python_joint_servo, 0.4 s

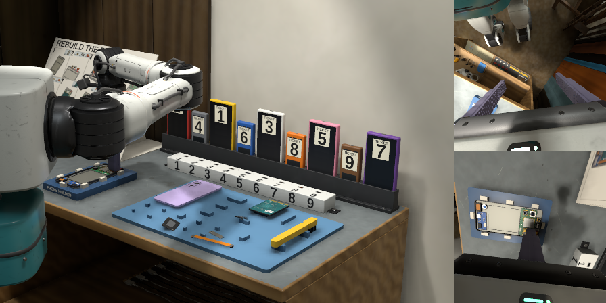R joints 91 29 -90 68 -90 90 -11, 579 -200 39, 1 0 -100, 77 -64 1, 0. L joints 116 45 -88 121 -64 97 -102, 337 159 181, 0 0 -100, 0 100 0, 128. Torso joints 265. Camera -1168 -424 639, 95 -3 -31, -3 -100 1
right.servo_j([1.586, 0.500, -1.572, 1.179, -1.567, 1.579, -0.198])
right.gripper.move(0.000)
left.servo_j([2.022, 0.784, -1.537, 2.115, -1.111, 1.699, -1.772])
left.gripper.move(0.128)
torso.move(0.265)

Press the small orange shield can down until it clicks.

right.servo_j([1.560, 0.493, -1.580, 1.163, -1.576, 1.554, -0.207])
left.servo_j([2.020, 0.779, -1.539, 2.106, -1.113, 1.700, -1.777])
